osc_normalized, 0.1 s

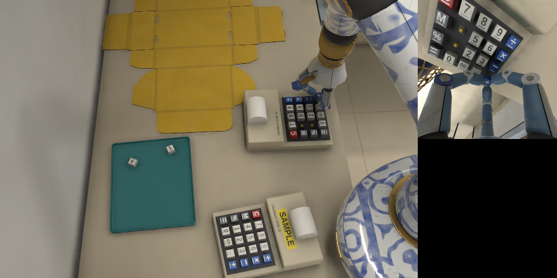R 189 -363 47, 0 0 -100, 0 -100 0, 16, tips 0 -15 132, 15 8 133, -15 8 133. Base. Camera 454 247 974, 2 -48 -88, -100 4 -4

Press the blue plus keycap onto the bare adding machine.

[-0.001, -0.001, -0.010, 0.002, 0.001, -0.028, 0.98, 0.000, 0.000, 0.000, 0.000, 0.000, 0.000, 0.000, 0.000, 0.000, 0.000, 0.000, 0.000]
